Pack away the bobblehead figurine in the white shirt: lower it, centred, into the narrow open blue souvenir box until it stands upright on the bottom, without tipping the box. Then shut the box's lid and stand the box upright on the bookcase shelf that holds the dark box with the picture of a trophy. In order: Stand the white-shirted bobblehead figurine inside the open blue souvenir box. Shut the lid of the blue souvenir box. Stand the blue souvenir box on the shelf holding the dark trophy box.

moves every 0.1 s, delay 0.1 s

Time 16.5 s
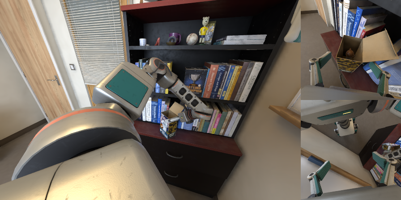C527 R560499273500600500452500588144e568472199 L546617408461564566586500551134e506523370

L496471501
L493468497
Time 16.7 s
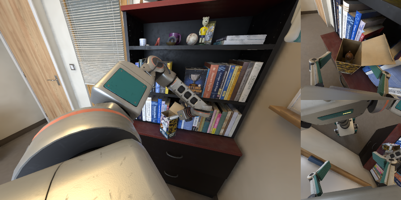C527 R560499273500600500452500588144e568472199 L546613409461564566586500551134e504521370

L488470494499500500500
L482472493
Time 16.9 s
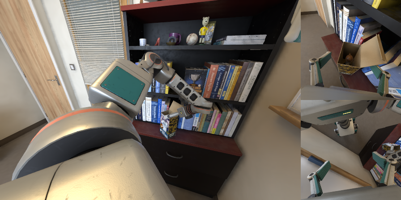C527 R560499273500600500452500588144e568472199 L544608408461564566586500551134e502517370

L477476493e473484502
L473480494
